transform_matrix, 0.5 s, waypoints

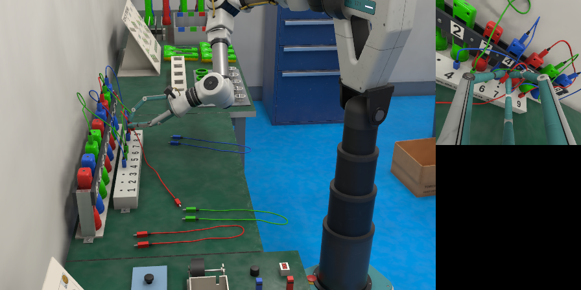R 557 -432 128, 80 -44 -42, -45 -89 8, 7, tips 0 -14 199, 6 4 197, -6 4 197. Base. Camera 1041 1111 863, -41 -79 -45, -89 46 0
matrix: 0.405 -0.450 0.796 0.557 -0.126 -0.890 -0.439 -0.432 0.906 0.078 -0.417 0.128; gripper: 0.007; thumb: 0.000 -0.014 0.199; index: 0.006 0.004 0.197; middle: -0.006 0.004 0.197
base: 0.000 0.000 0.000

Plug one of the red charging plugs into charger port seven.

matrix: 0.461 -0.397 0.794 0.576 -0.020 -0.899 -0.438 -0.455 0.887 0.186 -0.422 0.093; thumb: 0.000 0.008 0.191; index: 0.001 -0.011 0.192; middle: 0.000 -0.011 0.192
